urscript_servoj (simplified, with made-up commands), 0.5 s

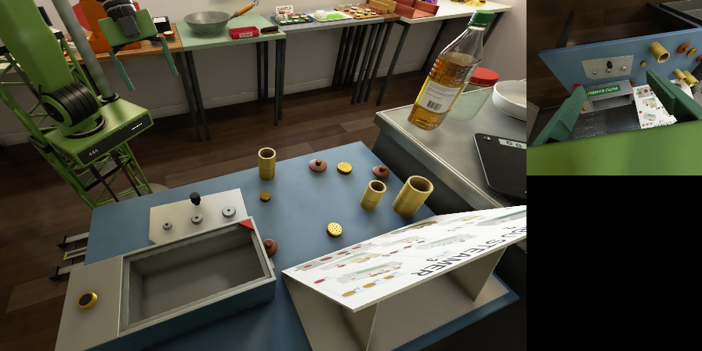R joints -10 0 131 -22 29 -124, 576 43 1234, 39 -11 -91, 47 88 9, 104. Torso joints 652. Base. Camera 1141 -322 1508, -37 58 -72, 85 53 -1
servoj([-0.1659, 0.0053, 2.2828, -0.3780, 0.4999, -2.1647])
rq_move(0)
set_torso([0.652])
set_base([0.000, 0.000, 0.0000])

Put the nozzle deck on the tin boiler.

servoj([-0.1129, 0.0731, 2.2794, -0.3307, 0.4638, -2.0488])
rq_move(77)
set_base([0.000, 0.000, 0.0001])
